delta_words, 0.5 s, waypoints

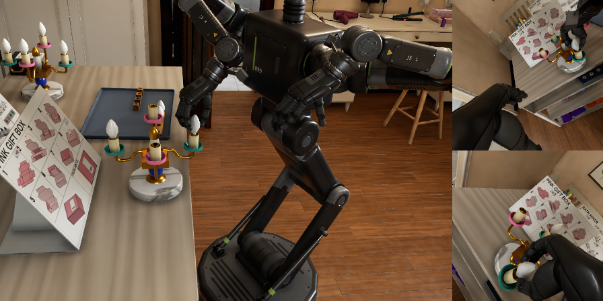R -59 583 1083, -3 100 -1, -87 -4 -50, 25, tips 15 26 124, 24 65 125, 6 66 126, -10 43 56, -22 42 50. L 197 469 899, -1 100 0, 97 1 23, 96, tips 15 12 123, 21 -106 124, 4 -106 125, -13 -107 122, -28 -104 102. Base. Camera 1652, 3 52 85, 100 -5 0

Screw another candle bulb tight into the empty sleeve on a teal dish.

R right 1 down 1 away 2 cw 9 close 15t501513497i499494499m501493498r500500500l501500500 L left 1 away 1 tipaway 0 B500500500
